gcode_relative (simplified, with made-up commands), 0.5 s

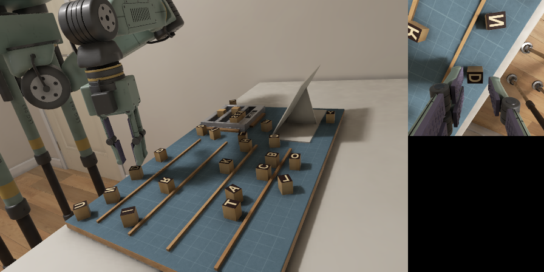R 543 -123 75, 0 0 -100, -95 -31 0, 30. Base. Camera 893 -506 295, -40 83 -39, 92 36 -16

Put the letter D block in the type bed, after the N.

G91 G1 X0.5 Y0.3 Z-17.9 A-0.4 B-0.3 C0.6 S30.3
